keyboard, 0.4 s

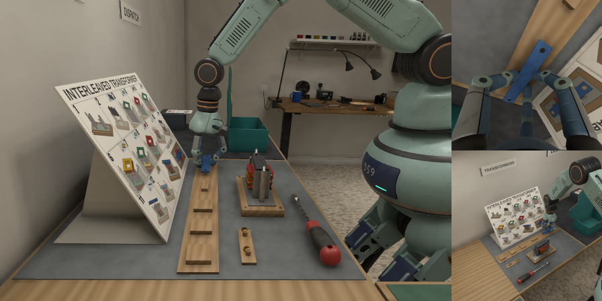R -54 287 771, -5 100 0, -100 -5 -3, 27, tips 0 -25 146, 17 11 149, -17 11 149. Base. Camera 311, 1 31 95, 100 -3 0

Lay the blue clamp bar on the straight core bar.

> d18 r37 s24 x15
